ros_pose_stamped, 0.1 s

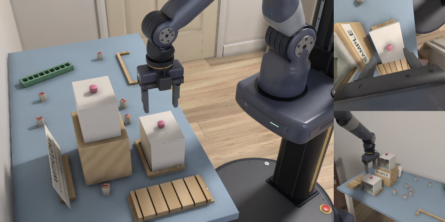R 474 -69 187, 1 0 -100, -95 32 -1, 70. Camera 974 644 862, -46 -63 -62, -80 59 -1
pose: {position: {x: 0.4742, y: -0.0686, z: 0.1872}, orientation: {x: -0.582, y: 0.813, z: -0.002, w: 0.004}}
gripper: {position: 0.0697}

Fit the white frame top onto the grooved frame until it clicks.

pose: {position: {x: 0.4747, y: -0.0683, z: 0.2188}, orientation: {x: -0.582, y: 0.813, z: -0.001, w: 0.003}}
